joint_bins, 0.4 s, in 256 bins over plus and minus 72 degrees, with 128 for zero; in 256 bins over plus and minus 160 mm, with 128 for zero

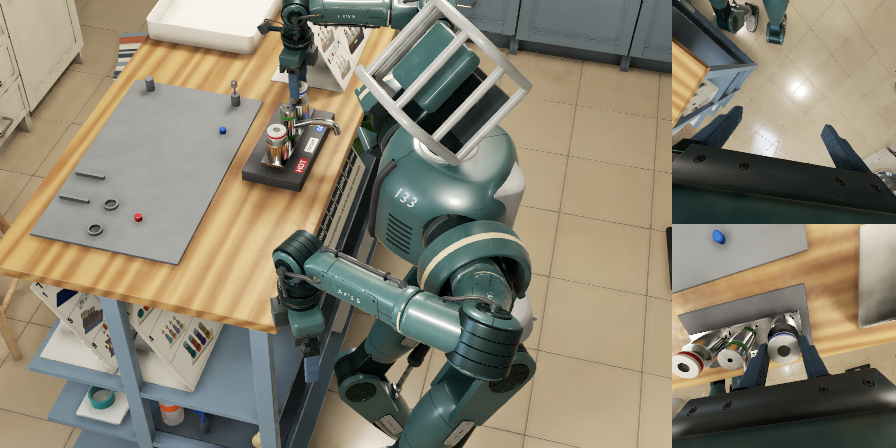R joints 87 127 -85 112 -88 92 17, 164 -586 131, 0 0 -100, -53 -85 1, 41. L joints -26 128 46 123 125 -83 53, 343 236 257, 0 0 -100, 0 100 0, 110. Torso joints 403. Base. Camera 529 1164 1485, -18 -68 -71, -97 25 0

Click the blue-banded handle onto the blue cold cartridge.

127 128 122 128 126 122 128 72 128 129 128 128 128 128 128 255 128 128 128 128
